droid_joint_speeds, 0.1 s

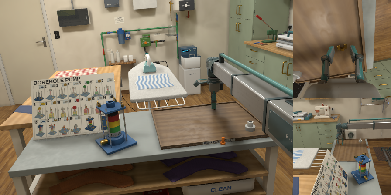R joints 5 88 268 268 0 -88 -79, 1042 -78 38, 0 0 -100, 96 -27 0, 46. Torso joints 663. Camera -205 356 581, 94 -5 -35, -9 -99 -8

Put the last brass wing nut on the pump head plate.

[0.00, -0.03, 0.000, 0.000, 0.00, 0.03, 0.00, 0.52, 0.000]
